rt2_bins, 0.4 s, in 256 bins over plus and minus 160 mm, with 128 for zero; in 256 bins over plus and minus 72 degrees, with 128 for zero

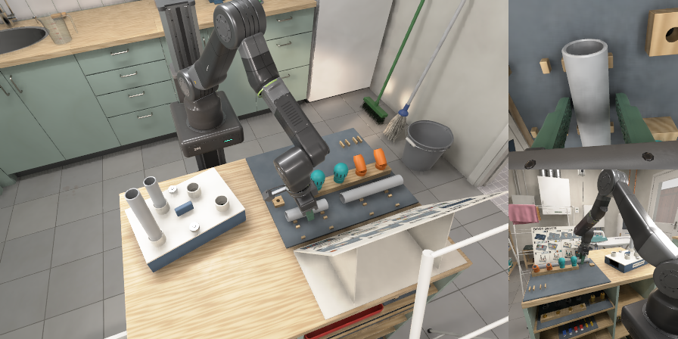R 631 179 25, 1 25 -97, -100 1 -1, 46. Base. Camera 1084 -108 800, -64 19 -74, 33 94 -5

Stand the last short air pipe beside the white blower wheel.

0 129 128 128 128 128 128 212 128 128 128
